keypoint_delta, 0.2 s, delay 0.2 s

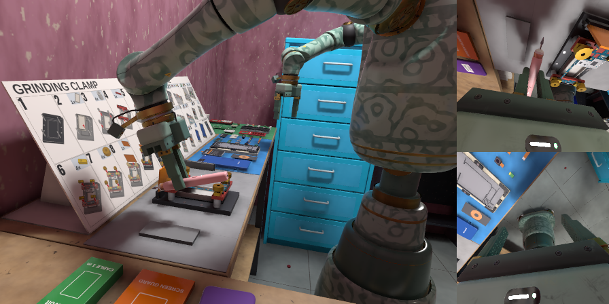R 236 160 1167, 0 100 0, 70 0 71, 110. L -78 219 551, 37 92 -8, 21 0 98, 17. Base. Camera 310, 2 27 96, 100 -7 0

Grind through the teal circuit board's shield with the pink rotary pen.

L491531420448515505450515513 B500500500
